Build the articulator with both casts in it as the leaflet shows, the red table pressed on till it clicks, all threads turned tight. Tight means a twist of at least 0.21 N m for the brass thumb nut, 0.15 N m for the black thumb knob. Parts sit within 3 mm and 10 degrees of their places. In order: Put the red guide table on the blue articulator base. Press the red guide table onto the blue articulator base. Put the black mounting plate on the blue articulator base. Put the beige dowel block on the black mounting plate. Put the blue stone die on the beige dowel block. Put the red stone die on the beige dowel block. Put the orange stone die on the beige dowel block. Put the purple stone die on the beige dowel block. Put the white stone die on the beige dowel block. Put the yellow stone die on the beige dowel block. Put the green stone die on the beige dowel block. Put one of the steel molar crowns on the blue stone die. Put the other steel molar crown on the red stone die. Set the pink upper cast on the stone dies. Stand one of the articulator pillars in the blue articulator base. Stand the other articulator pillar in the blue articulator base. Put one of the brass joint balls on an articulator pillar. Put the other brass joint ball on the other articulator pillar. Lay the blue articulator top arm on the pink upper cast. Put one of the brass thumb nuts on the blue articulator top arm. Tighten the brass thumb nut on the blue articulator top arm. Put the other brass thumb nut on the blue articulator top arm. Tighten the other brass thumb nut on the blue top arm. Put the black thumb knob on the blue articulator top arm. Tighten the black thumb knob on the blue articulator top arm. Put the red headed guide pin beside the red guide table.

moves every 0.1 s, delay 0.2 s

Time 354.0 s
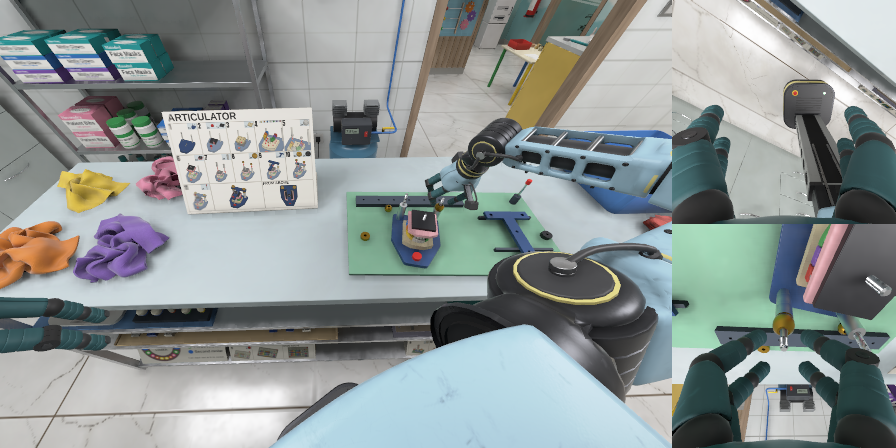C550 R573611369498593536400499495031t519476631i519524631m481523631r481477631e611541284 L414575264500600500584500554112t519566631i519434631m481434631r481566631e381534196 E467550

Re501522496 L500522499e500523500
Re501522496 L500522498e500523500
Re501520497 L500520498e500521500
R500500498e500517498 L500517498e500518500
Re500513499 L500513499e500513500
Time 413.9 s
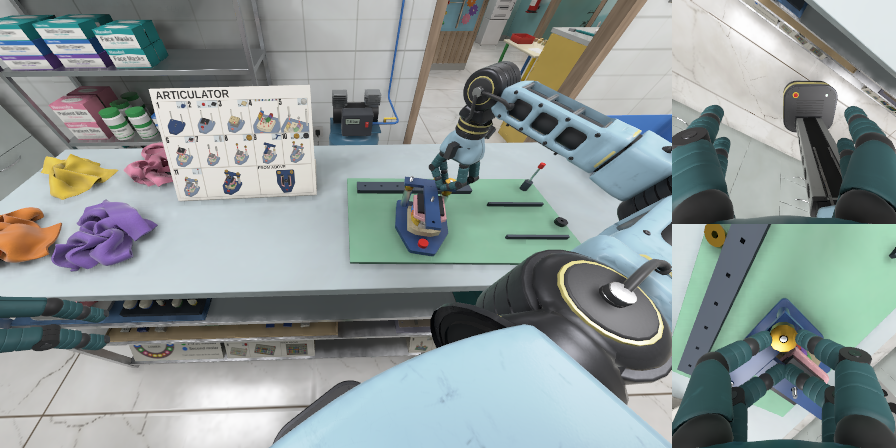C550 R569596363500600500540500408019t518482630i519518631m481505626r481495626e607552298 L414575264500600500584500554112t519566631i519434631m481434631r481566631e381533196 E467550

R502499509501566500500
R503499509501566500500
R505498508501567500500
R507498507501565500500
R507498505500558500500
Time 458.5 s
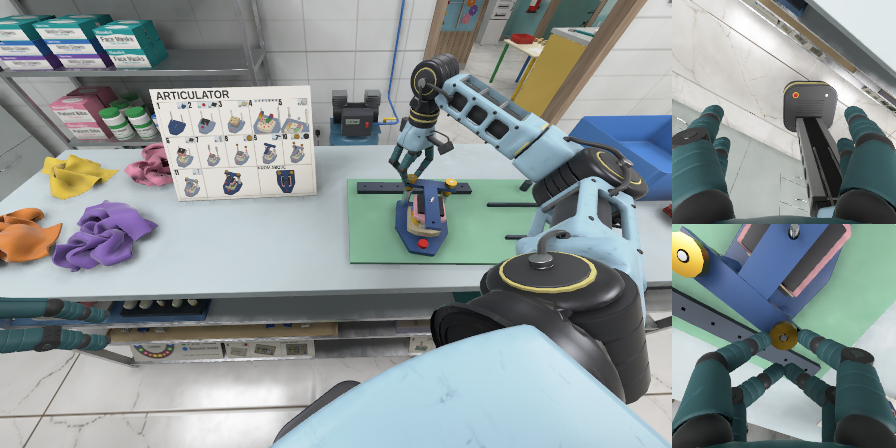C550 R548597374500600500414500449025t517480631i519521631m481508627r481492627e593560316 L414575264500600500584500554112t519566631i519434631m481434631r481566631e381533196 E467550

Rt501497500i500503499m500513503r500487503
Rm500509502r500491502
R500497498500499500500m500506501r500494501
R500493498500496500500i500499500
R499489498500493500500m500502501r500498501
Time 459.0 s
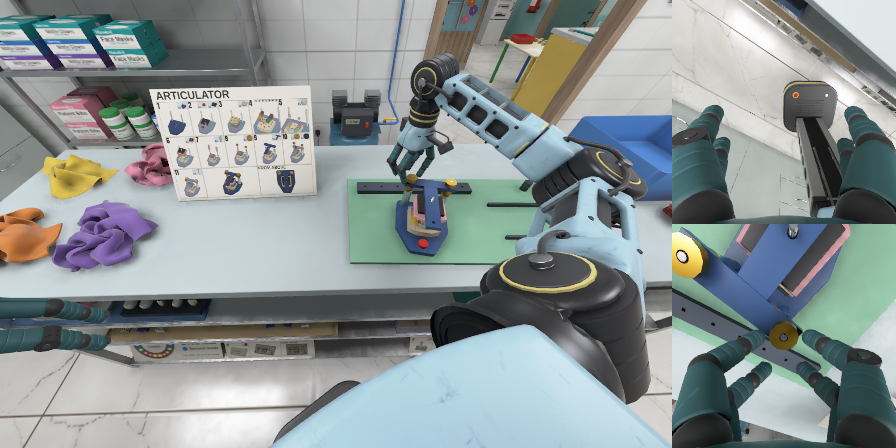C550 R548596374500600500413500450034t519475631i519525631m481522630r481478630e593560316 L414575264500600500584500554112t519566631i519434631m481434631r481566631e381533196 E467550

R499487498501492500500
R499489498500493500500
hold
R500497498500498500500
hold
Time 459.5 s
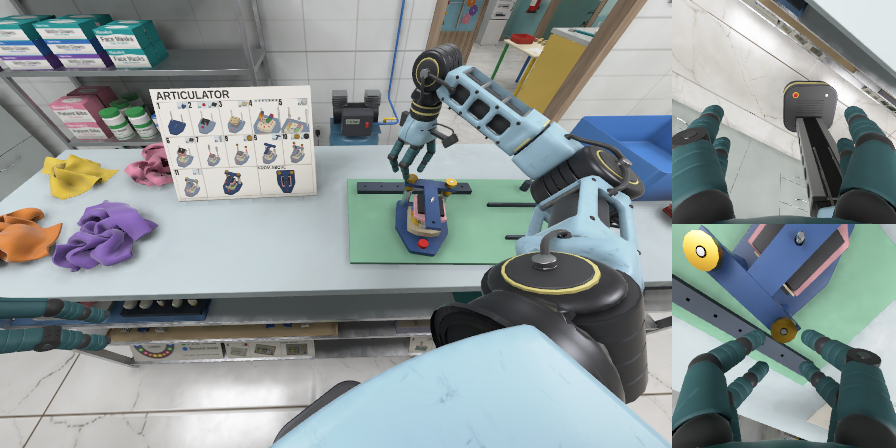C550 R547592374499600500419499442033t519475631i519524631m481524631r481476631e593560316 L414575264500600500584500554112t519566631i519434631m481434631r481566631e381533196 E467550

hold
hold
R501491499t500498500i500503500m500503500r500497500
R505484498500499500500
R520481495500495500500
R538485492500491499500
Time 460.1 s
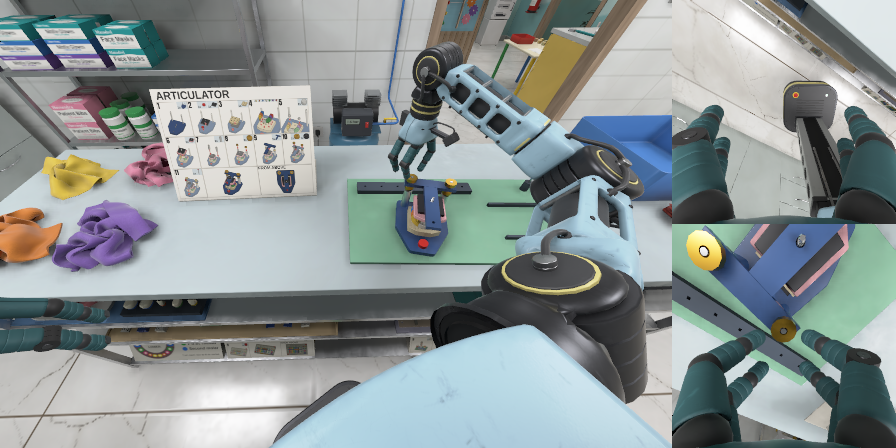C550 R548591374500600500419500441035t519474631i519525631m481525631r481475631e593559317 L414575264500600500584500554112t519566631i519434631m481434631r481566631e381533196 E467550

R556495489500487499500
R566503486500484500500
R571509485500483500500e529452453
R572510485500483500500e521460456
R572511485500483500500
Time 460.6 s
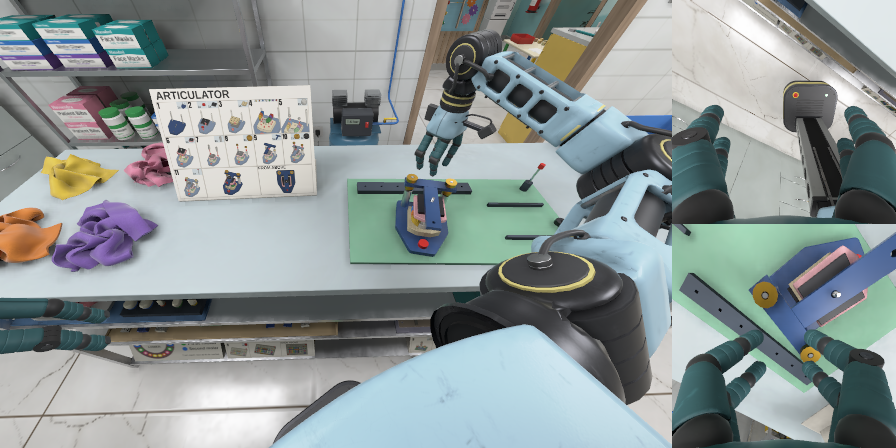C550 R567588370500600500430500429038t519473631i519527631m481527631r481473631e604544302 L414575264500600500584500554112t519566631i519434631m481434631r481566631e381533196 E467550

R573511486500483500500
R573511485500483499500
R573511485501483499500
R573511485501483499500
R573512485500483499500
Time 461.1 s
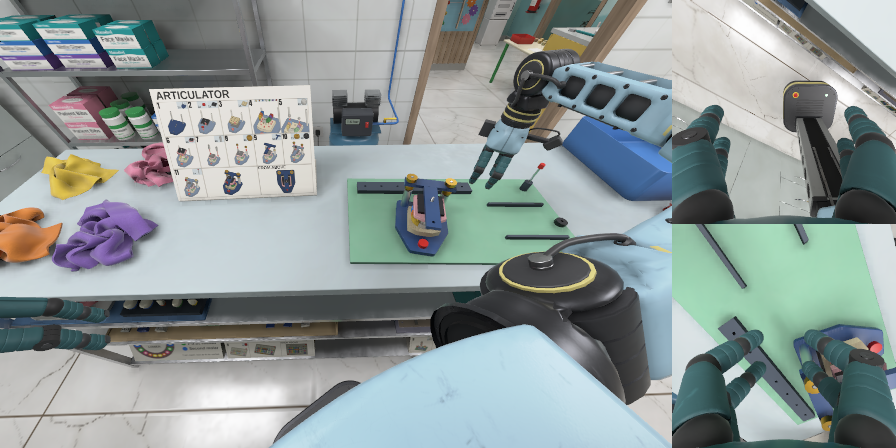C550 R598593364499600500450499413038t519473631i519527631m481527631r481473631e609534288 L414575264500600500584500554112t519566631i519434631m481434631r481566631e381533196 E467550

R573512484500483499500
R572512485500483499500
R572514485500483499500
R568518486500484499500
R555529488500487499500
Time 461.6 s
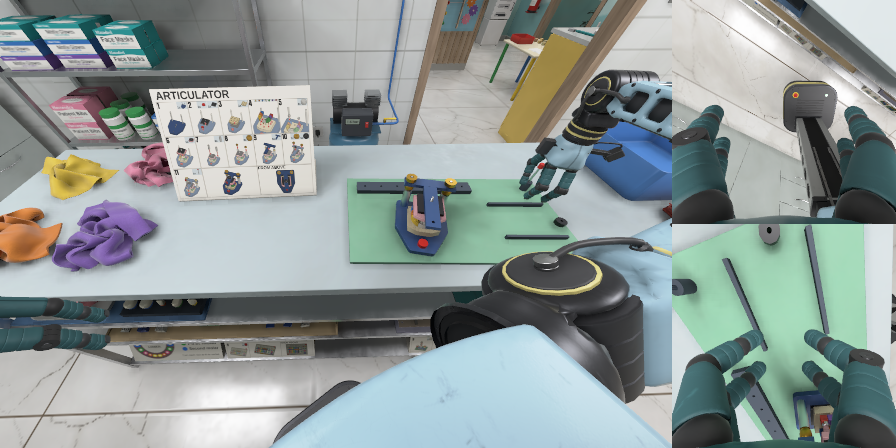C550 R630599358499600500474500404038t519473631i519527631m481527631r481473631e610535285 L414575264500600500584500554112t519566631i519434631m481434631r481566631e381533196 E467550

R540538491501490498500
R522538495
R510531497500497498500
R502518499
R500508499
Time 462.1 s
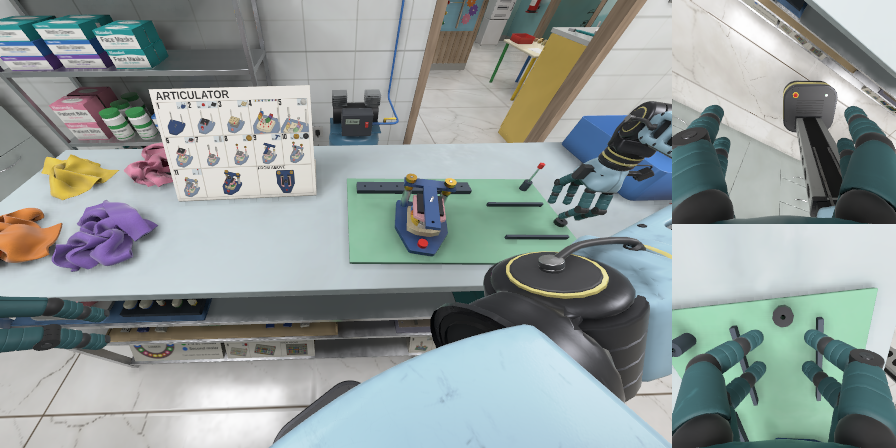C550 R649613354499600500489500401038t519473631i519527631m481527631r481473631e610542290 L413575264500600500584500554112t519566631i519434631m481434631r481566631e381533196 E467550

hold
R499500499
hold
hold
R499505499
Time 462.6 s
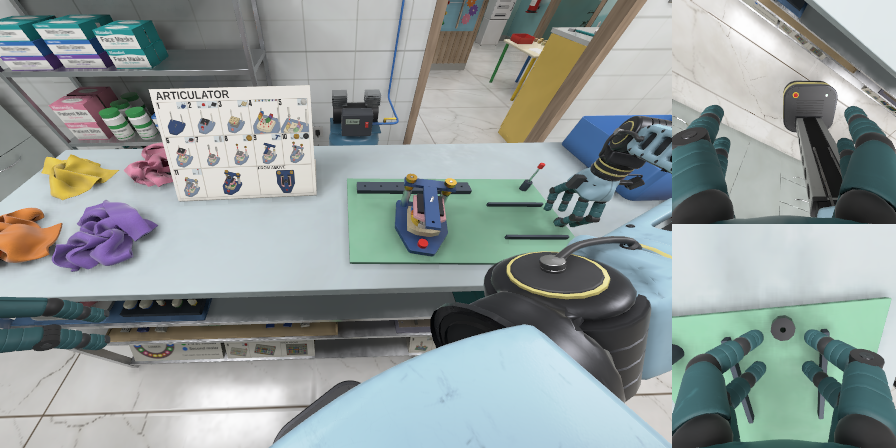C550 R650616354500600500490500401038t519473631i519527631m481527631r481473631e610543291 L414575264500600500584500554112t519566631i519434631m481434631r481566631e381533196 E467550

R500511499
R500515499
R500515500
R499510499
hold
R500500498
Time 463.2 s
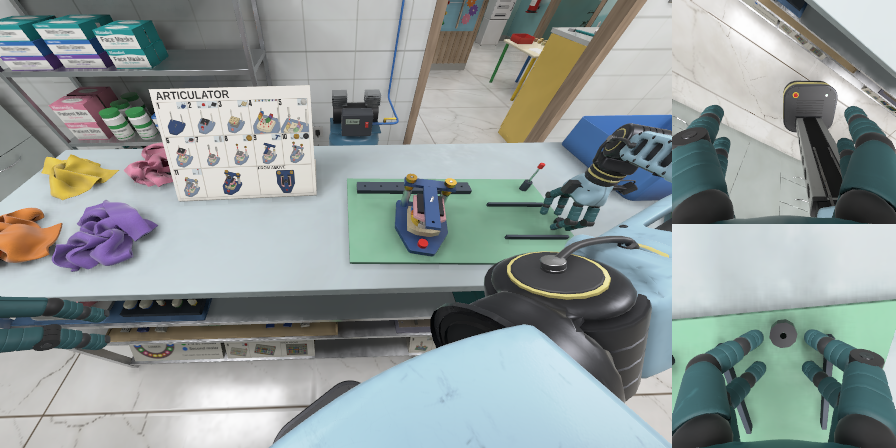C550 R650621354500600500490500401038t519473631i519527631m481527631r481473631e609545293 L414575264500600500584500554112t519566631i519434631m481434631r481566631e381533196 E467550

hold
R500499499
hold
Rt500511500i500489500m500488500r500512500
hold
Rt500508501i500492501m500492500r500508500
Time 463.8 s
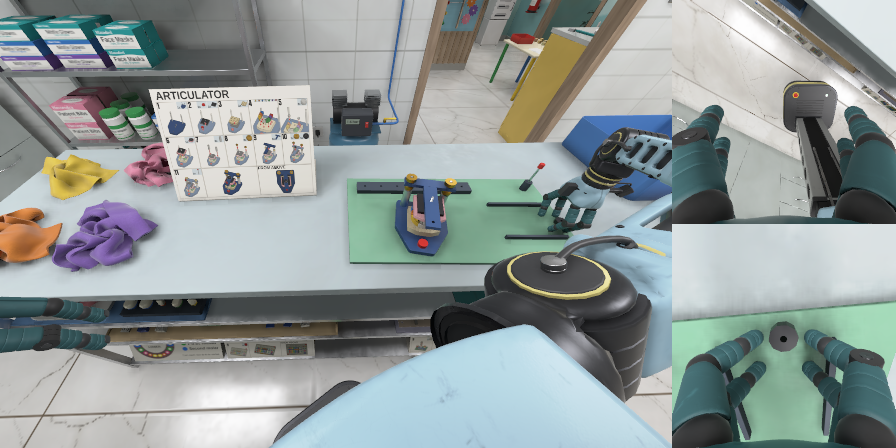C550 R650622354500600500490500401038t519473631i519527631m481527631r481473631e609545293 L414575264500600500584500554112t519566631i519434631m481434631r481566631e381533196 E467550

Rt500502499i500495498m500495498r500505498
Rt500505497i500489496m500492496r500509496
Rt500509496i500483493m500486494r500514494
Ri500485494m500489495
Rt500511497i500484495m500491497r500509497
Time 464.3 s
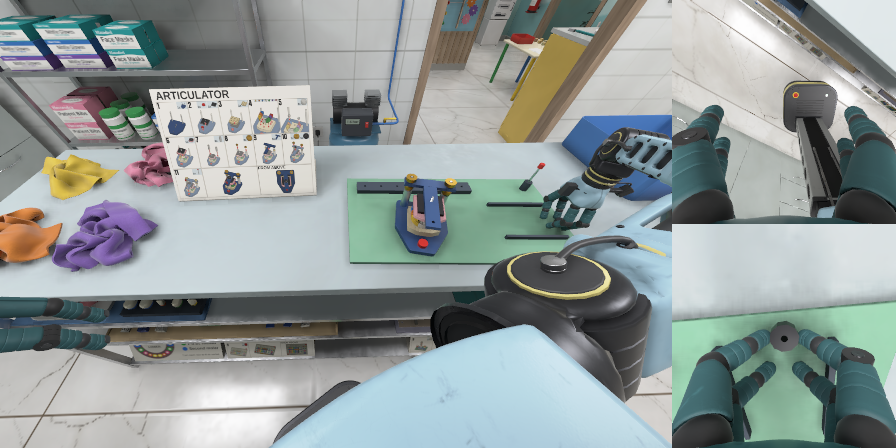C550 R650622354500600500490500401023t519481630i519519631m481514629r481487629e609545293 L414575264500600500584500554112t519566631i519434631m481434631r481566631e381533196 E467550

Ri500484495
Rr500504499
hold
hold
R498492499500498500500e502501496
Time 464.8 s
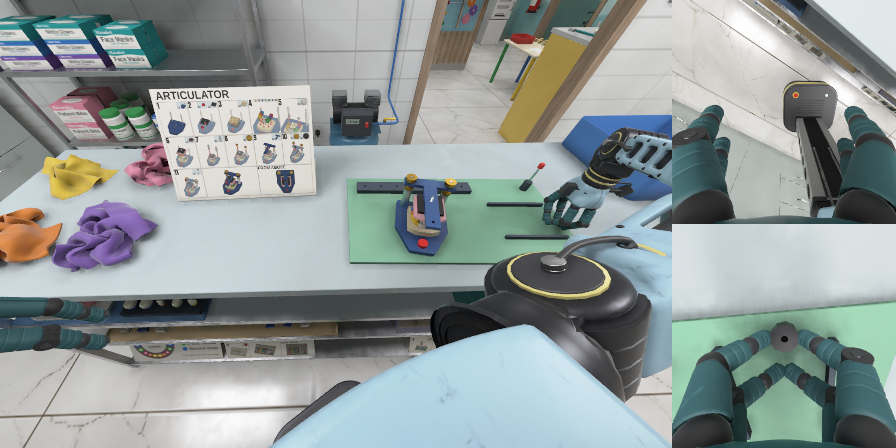C550 R650622354500600500490500401021t519482630i519519631m481507627r481494627e609545293 L414575264500600500584500554112t519566631i519434631m481434631r481566631e381533196 E467550

R494485498500493500500
R483481495501481500500
R471482492501467500500
R462483491500455500500
R457483490500448501500
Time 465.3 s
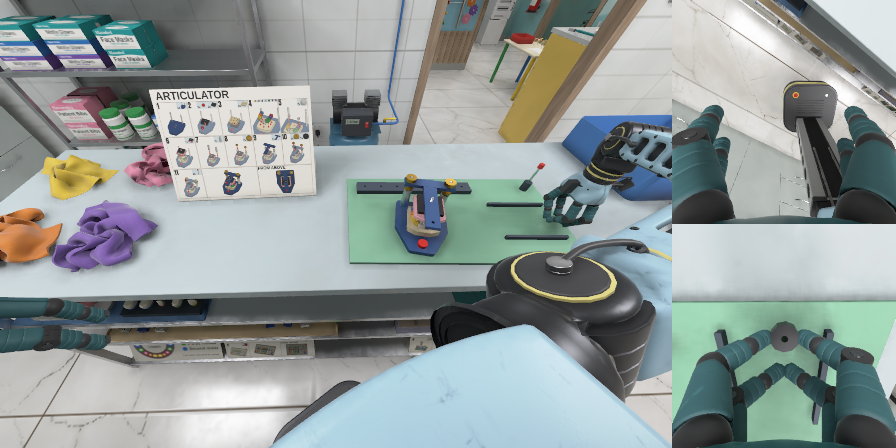C550 R645617353501600500509500400021t519482630i519519631m481507627r481494627e611542287 L413575264500600500584500554112t519566631i519434631m481434631r481566631e381533196 E467550

R455483490499445501500
R456483490499443501500e503492478
R457483491499443501500
R458483493500442501500
R458483494500442501500
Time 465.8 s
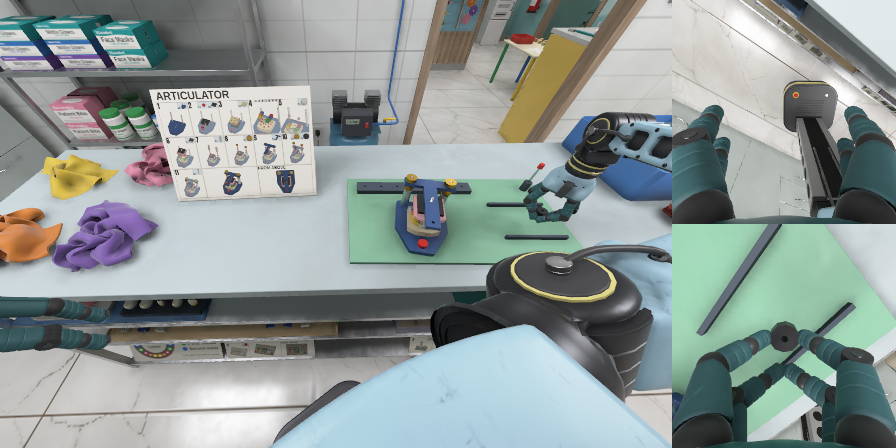C550 R627610350501600500578499438021t519482630i519519631m481507627r481494627e612536277 L414575264500600500584500554112t519566631i519434631m481434631r481566631e381533196 E467550

R459483495500443501500
R459483497499443501500e501502496
R460483499499443501500e501504499
R459483501499442501500e501505503
R459483502499442500500e500504507
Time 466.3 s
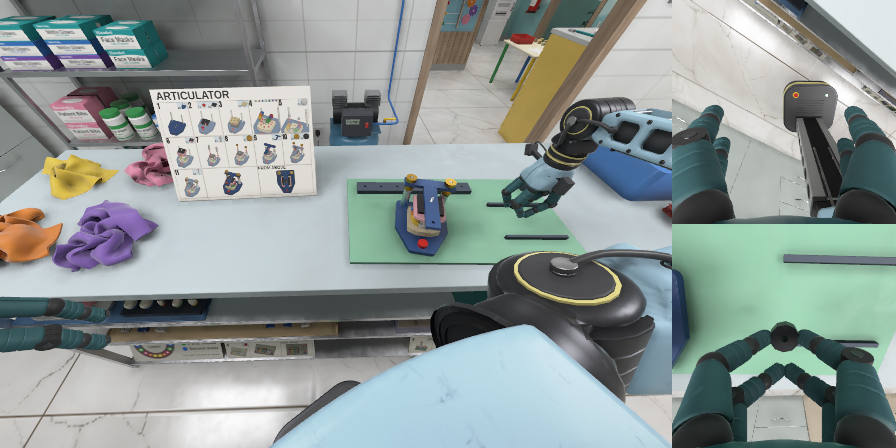C550 R609603349501600501598499518021t519482630i519519631m481507627r481494627e613535273 L414575264500600500584500554112t519566631i519434631m481434631r481566631e381533196 E467550

R458483503500443500500e500506510
R458483504500443501500
R457483506500443501500
R456483506499443501500
R454484507499444500500t500509497i500483493
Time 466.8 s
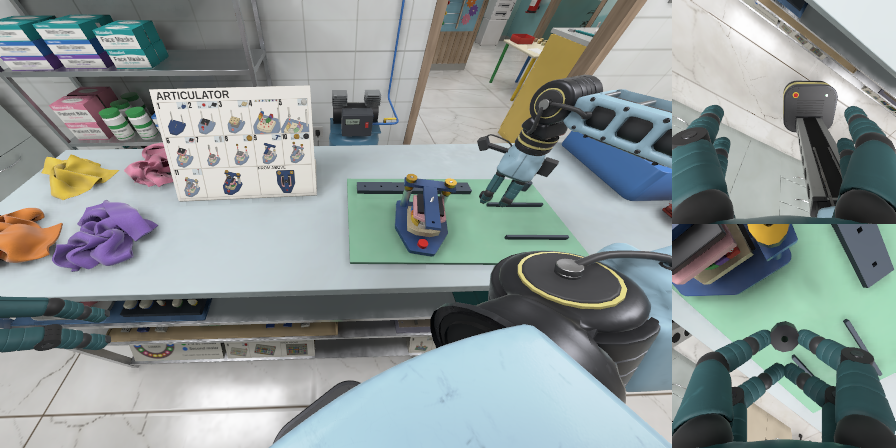C550 R591596351500600501550499586021t519482630i519519631m481507627r481494627e613538277 L414575264500600500584500554112t519566631i519434631m481434631r481566631e381533196 E467550

R453484507500444500500
R453484507500447500500
R457486506500451501500
R467494504500463501500
R478502502500476501500
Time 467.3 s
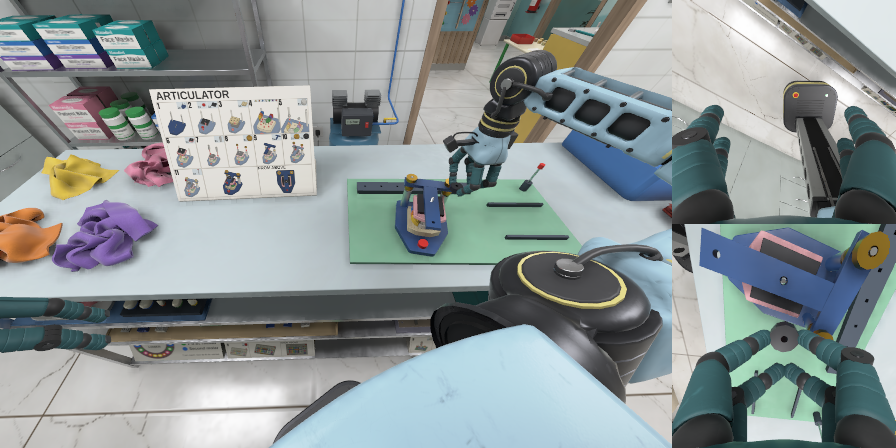C550 R571589355501600500471500596021t519482630i519519631m481507627r481494627e610541289 L414575264500600500584500554112t519566631i519434631m481434631r481566631e381533196 E467550

R489504500500488500500
hold
hold
hold
R496502496
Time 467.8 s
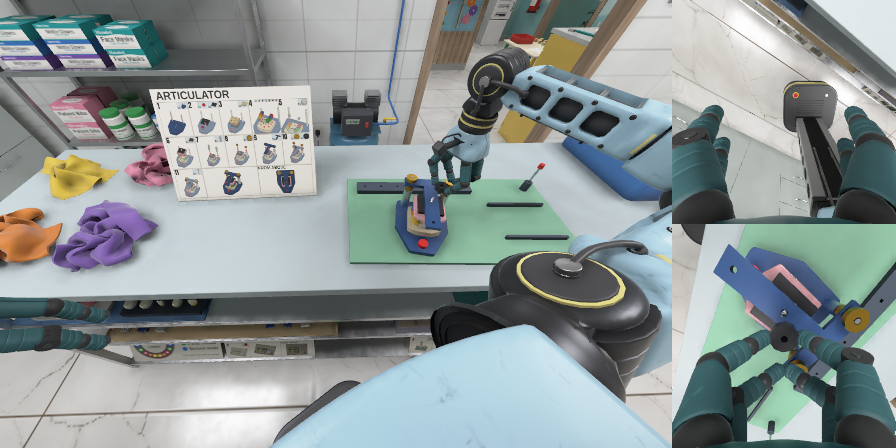C550 R566590356500600500451500587021t519482630i519519631m481507627r481494627e609543293 L414575264500600500584500554112t519566631i519434631m481434631r481566631e381533196 E467550

R492505494500501501500
R491508493
R493509495
R496509497e500503501
R498509498e500503501
R499508499e500503501
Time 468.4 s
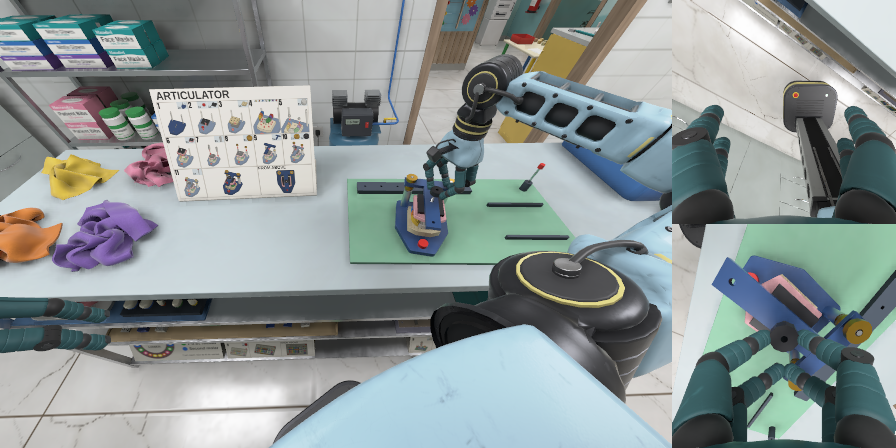C550 R563593354500600500452500588021t519482630i519519631m481507627r481494627e609543293 L414575264500600500584500554112t519566631i519434631m481434631r481566631e381533196 E467550

R500507499
R500505498
hold
hold
hold
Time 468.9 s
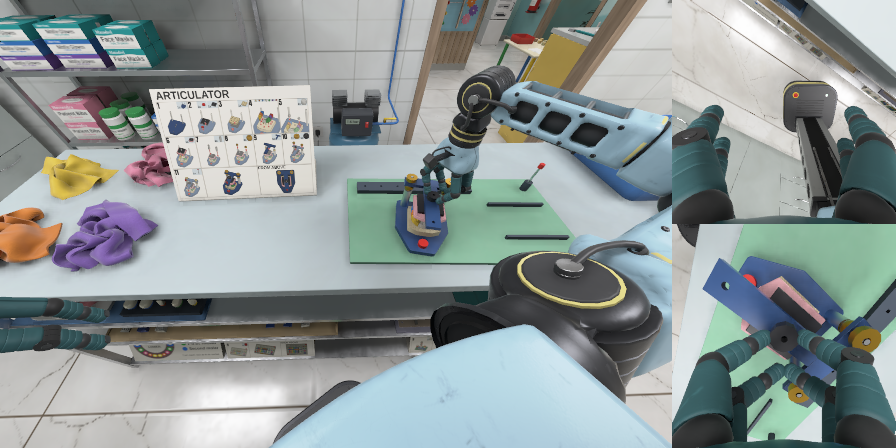C550 R563596354499600500452500588021t519482630i519519631m481507627r481494627e609544293 L414575264500600500584500554112t519566631i519434631m481434631r481566631e381533196 E467550

Rt500516494i500474488m500487493r500513493
Rt500523489i500465480m500478486r500522485
R500500499t500524489i500464479m500478485r500522485
R500501499t500525489i500463479m500477485r500523485
R500501499500501500500t500524489
R500501498500503500500
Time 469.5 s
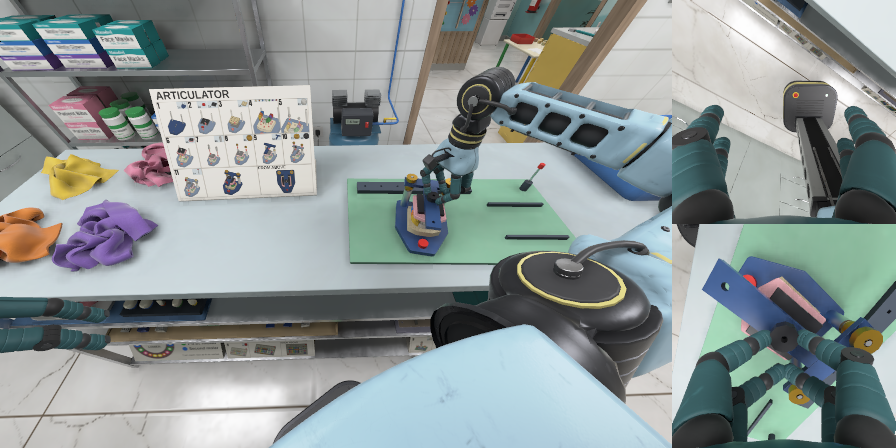C550 R563596354499600500452500588020t519483630i519518631m481505626r481495627e609544293 L414575264500600500584500554112t519566631i519434631m481434631r481566631e381533196 E467550

R501501497500512500500
R501501496500524500500
R501501493500538500500
R501501491500552500500
R500501489500561500500
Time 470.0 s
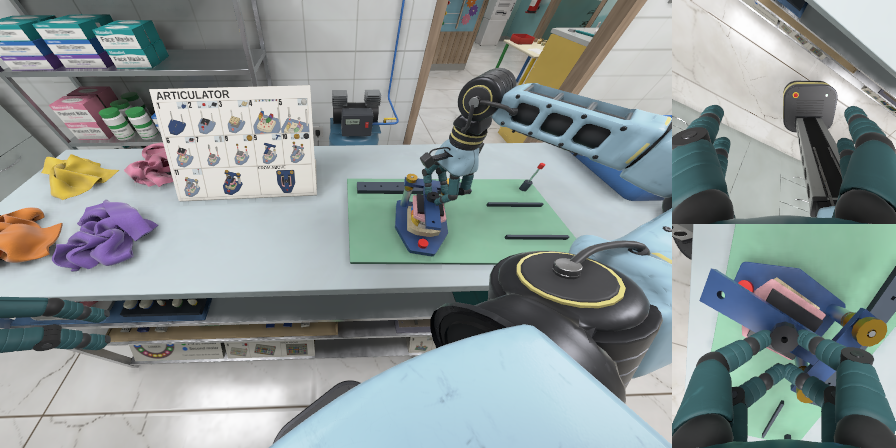C550 R563596353499600500474499597020t519483630i519518631m481505626r481495627e610543292 L414575264500600500584500554112t519566631i519434631m481434631r481566631e381533196 E467550

R498501489499566500500e503498493
R496501489499568500500e501500497
R494500490499568500500
R493500491500563499500
R493501493500555500500
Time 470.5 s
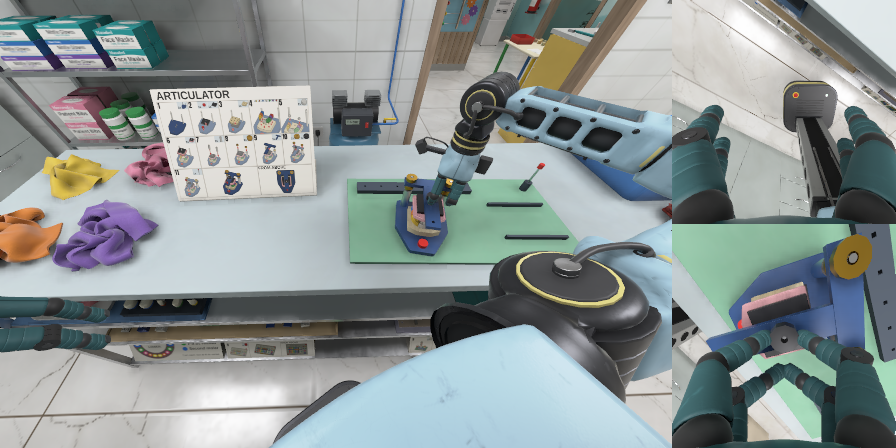C550 R562596349499600500564500577020t519483630i519518631m481505626r481495627e610542289 L414575264500600500584500554112t519566631i519434631m481434631r481566631e381533196 E467550

R494501495500540500500
R497501497500523500500
hold
hold
hold
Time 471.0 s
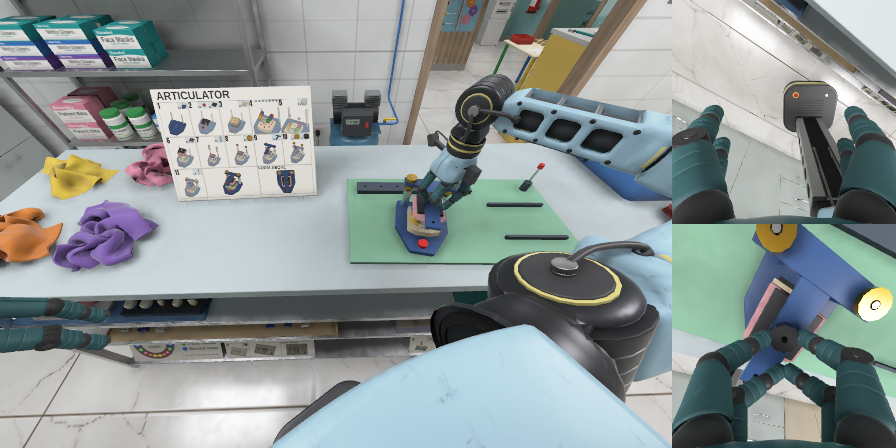C550 R560597347500600501594500533020t519483630i519518631m481505626r481495627e610541289 L414575264500600500584500554112t519566631i519434631m481434631r481566631e381533196 E467550

hold
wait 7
R500498499
R500496499
R500495499499503500500
R499496499500508500500
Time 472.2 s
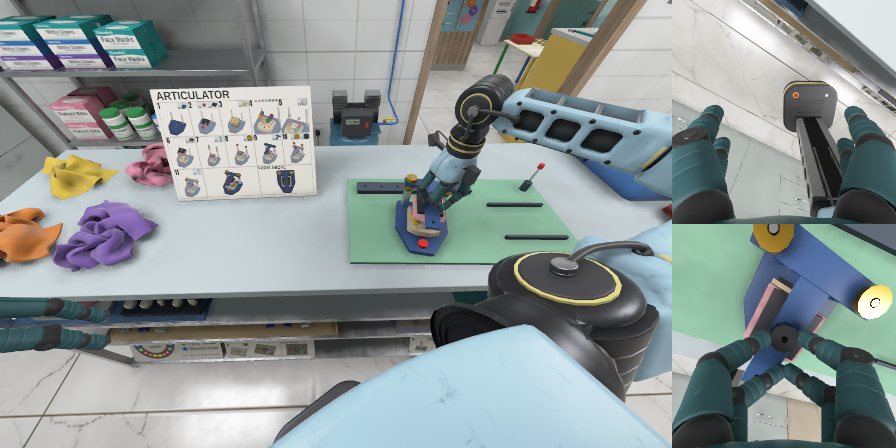C550 R560596347500600501595500533020t519483630i519518631m481505626r481495627e610541289 L414575264500600500584500554112t519566631i519434631m481434631r481566631e381533196 E467550

R497497498500519500500
R495497498500532500500
R492497499500548501500
R490497500501561501500e498505507
R489497502501568500500
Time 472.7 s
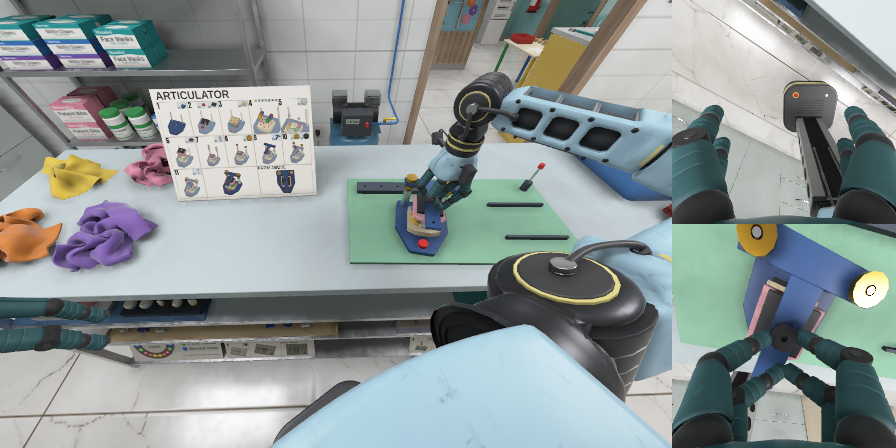C550 R558596347500600499600500507020t519482630i519518631m481505626r481495627e610541290 L414575264500600500584500554112t519566631i519434631m481434631r481566631e381533196 E467550

R490497504501571500500
R491497506500572500500
R493497507501573500500
R495497509501572500500
R498497509501572500500
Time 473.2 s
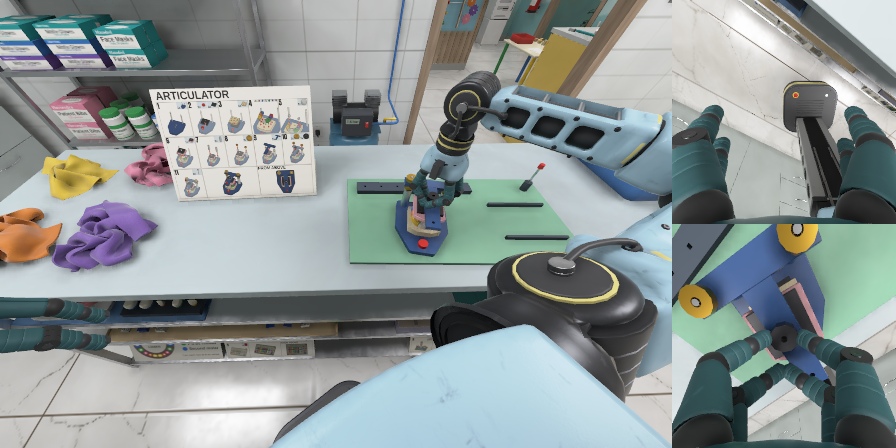C550 R554596349500600499558500419020t519482630i519518631m481505626r481495627e608543295 L414575264500600500584500554112t519566631i519434631m481434631r481566631e381533196 E467550

R500497509500572500500
R502497509500572500500
R505497508500572499500
R507497507500572499500e499503503
R508498505500572499500e500503501
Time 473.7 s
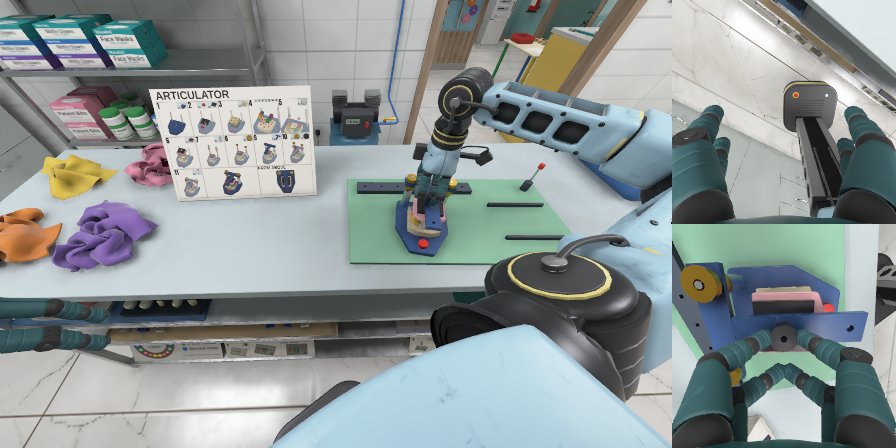C550 R554596353499600500456499410020t519482630i519518631m481505626r481495627e607543297 L414575264500600500584500554112t519566631i519434631m481434631r481566631e381533196 E467550

R510497503500572500500e501503499
R511497501500572500500e502499496
R511497499500570500500
R509497497500562499500
R507497496500551499500
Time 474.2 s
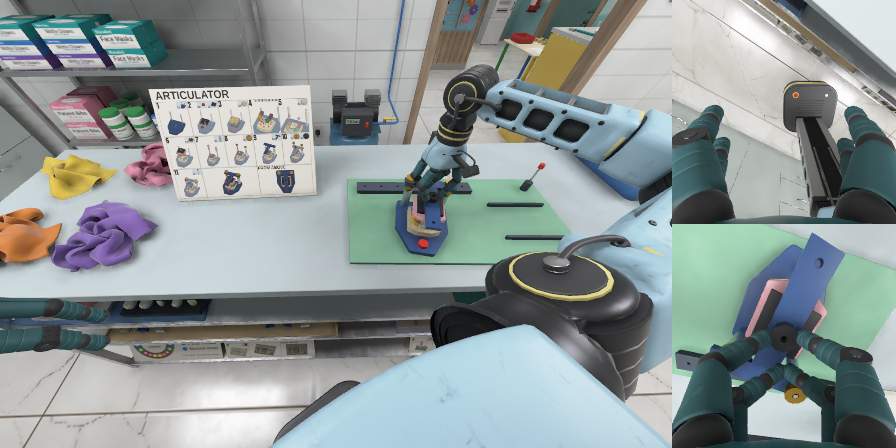C550 R558596356499600500400499496020t519482630i519518631m481505626r481495627e607543296 L414575264500600500584500554112t519566631i519434631m481434631r481566631e381533196 E467550

R504497496499532500500
R502497497499516500500
hold
hold
hold
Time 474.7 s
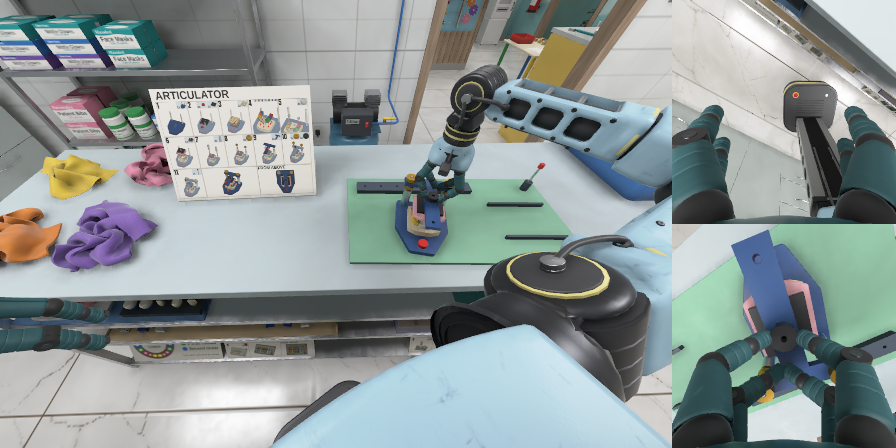C550 R561596356500600500414500551020t519482630i519518631m481505626r481495627e608541295 L414575264500600500584500554112t519566631i519434631m481434631r481566631e381533196 E467550

Rt500518493i500471485m500483490r500517490
Rt500506498i500489496m500494497r500506497
Rt500499500i500501500m500501500r500499500
Rt500497500i500503500m500503500r500497500
Rt500496500i500505500m500505500r500495500
Rt500494500i500505500m500512502r500488502
Rt500496500m500513503r500487503
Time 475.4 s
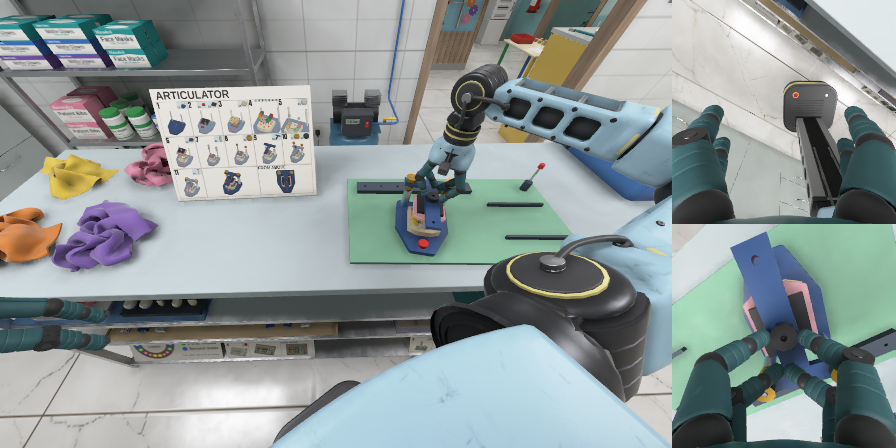C550 R561595356500600500414500551026t519479631i519521631m481508627r481492627e608542295 L414575264500600500584500554112t519566631i519434631m481434631r481566631e381533196 E467550

R500500499t500499500i500501500m500512503r500488503
R500500499501498500500m500508502r500492502
R498500500501486500500
R496499500500471500500m500503501r500497501
R492499500500453500500
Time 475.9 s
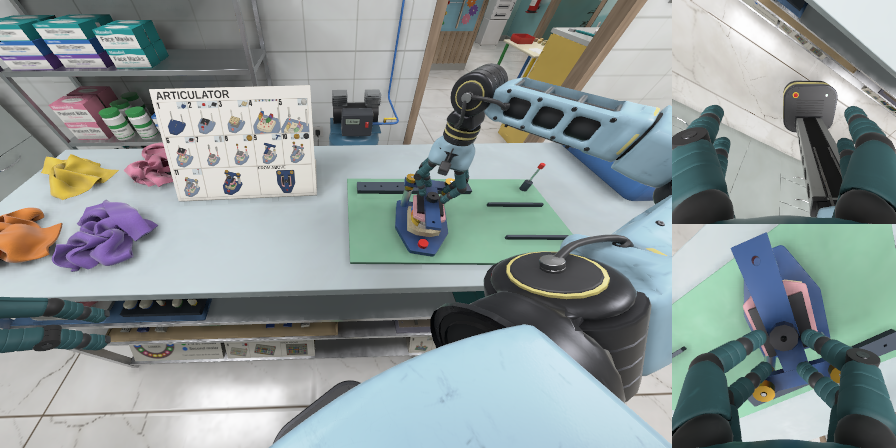C550 R560596356500600500412500547032t519476631i519524631m481522630r481478630e608542295 L414575264500600500584500554112t519566631i519434631m481434631r481566631e381533196 E467550

R490500500500441500500
R489500499500433500500
R489500496500430500500
R490499494500430500500
R491499491500430500500
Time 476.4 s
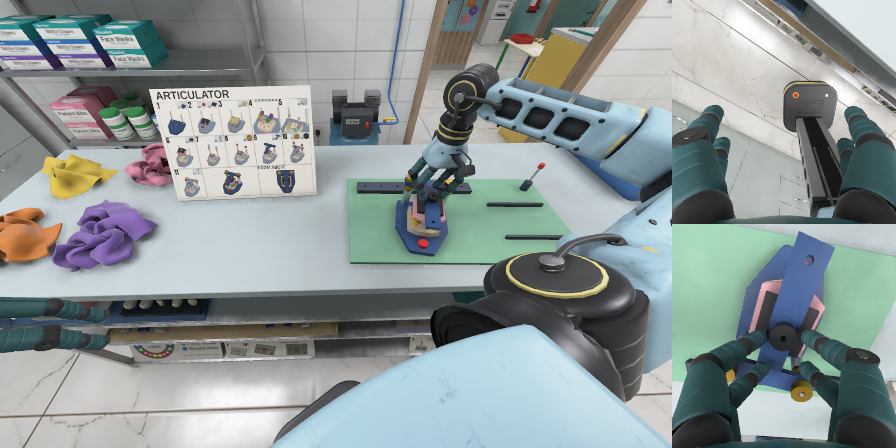C550 R557596356500600500406500465032t519476631i519524631m481524631r481476631e607543298 L414575264500600500584500554112t519566631i519434631m481434631r481566631e381533196 E467550

R493499490501430500500e501503499
R495500489501429500500
R497500488500429500500
R500500488500429500500
R502500488500430500500
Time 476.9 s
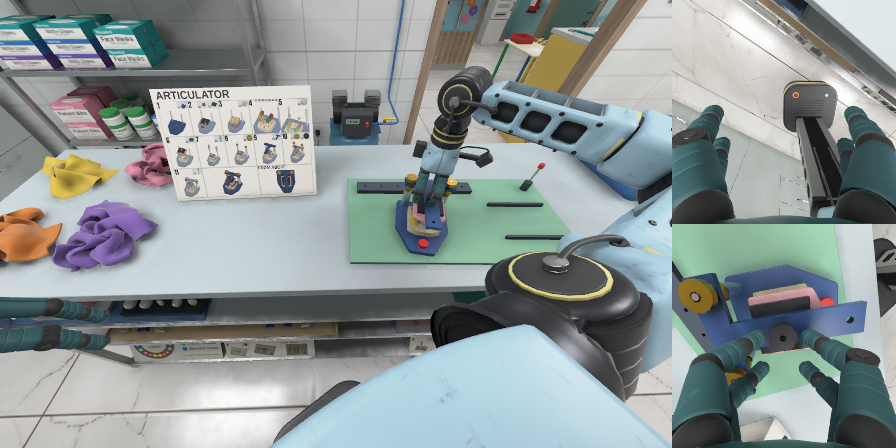C550 R554596352500600500484500401032t519476631i519524631m481524631r481476631e607544297 L414575264500600500584500554112t519566631i519434631m481434631r481566631e381533196 E467550

R504499488500430500500
R506499489500430500500
R508499491500429500500e504497490
R510500493500429500500e504498490
R511500495500429500500e504500491
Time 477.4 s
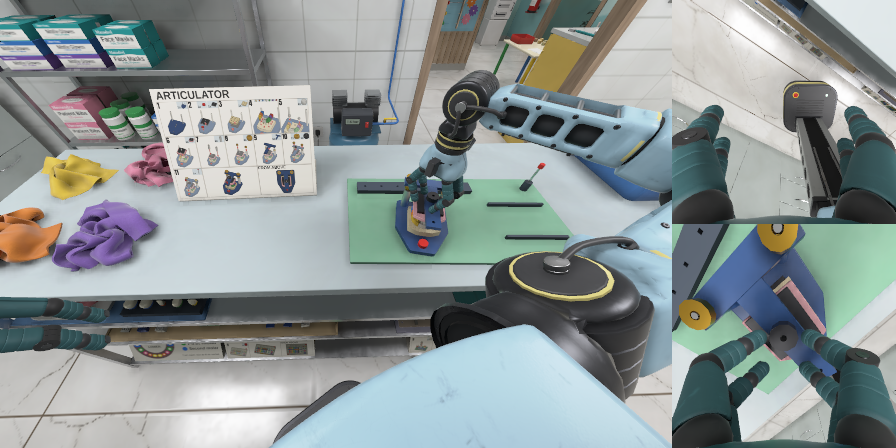C550 R555596348500600500578500438032t519476631i519524631m481524631r481476631e609541293 L414575264500600500584500554112t519566631i519434631m481434631r481566631e381533196 E467550

R511500498500430500500
R511500500500430500500
R511500502500430500500
R510499504501429500500
R509499506501429500500
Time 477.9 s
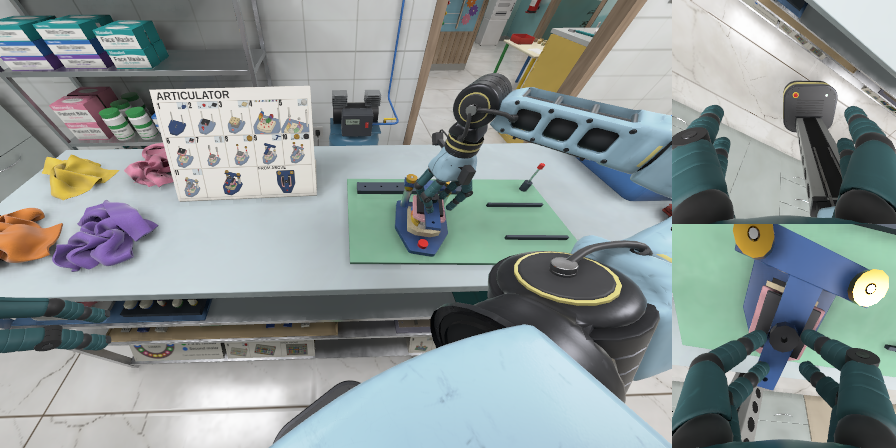C550 R560596347500600500593500537032t519476631i519524631m481524631r481476631e610541290 L414576264500600500584500554112t519566631i519434631m481434631r481566631e381533196 E467550

R507499508500429500500e500506503
R505500509500429500500
R503500510500431500500
R501500509500439500500
R499499507501450500500
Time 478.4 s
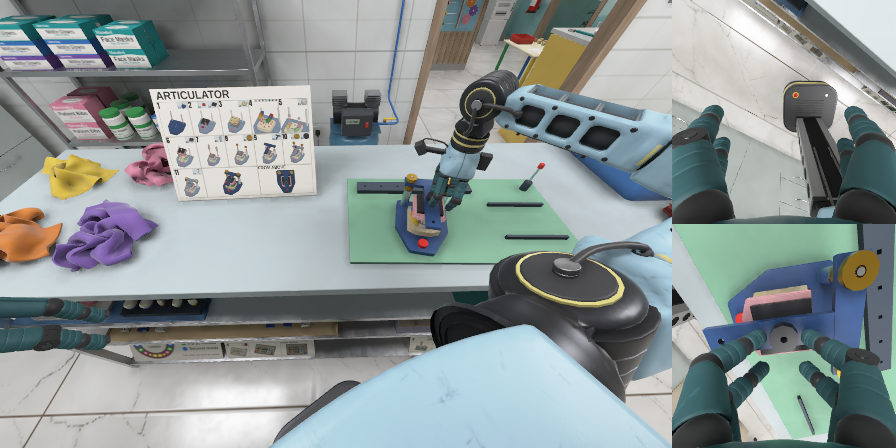C550 R563596351499600500513500599032t519476631i519524631m481524631r481476631e610542291 L414575264500600500584500554112t519566631i519434631m481434631r481566631e381533196 E467550

R499499504501469500500
R499500501501485500500
R500500499500495499500
hold
hold
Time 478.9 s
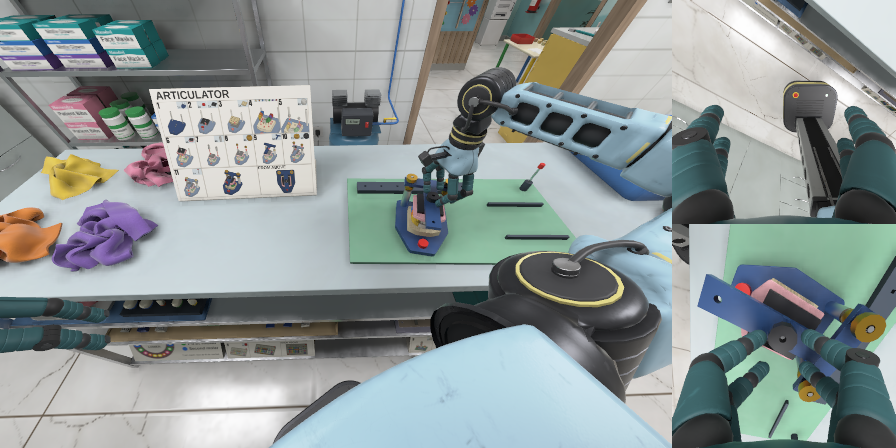C550 R563596353500600500468500595032t519476631i519524631m481524631r481476631e609543292 L414575264500600500584500554112t519566631i519434631m481434631r481566631e381533196 E467550

hold
Rt500509500i500495500m500496500r500505500
hold
Rt500504500i500495500m500496500
Rt500497500i500499500m500496500r500505500
Rm500496500r500505500
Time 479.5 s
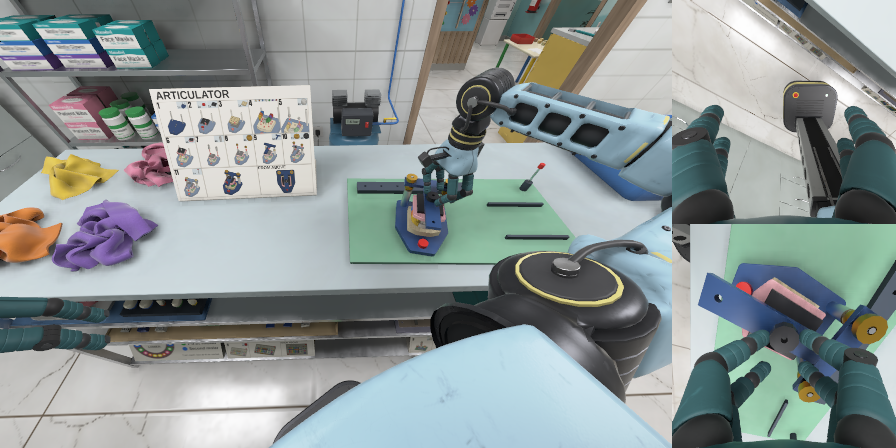C550 R563596353500600500467500595024t519482631i519522631m481521631r481480631e609543293 L414575264500600500584500554112t519566631i519434631m481434631r481566631e381533196 E467550

Rm500496500
Rt500501500i500497499m500499500r500501500
Rt500511497i500483494m500487495r500513494
Rt500520492i500470486m500474487r500526486
Rt500525488i500464479m500467480r500533479
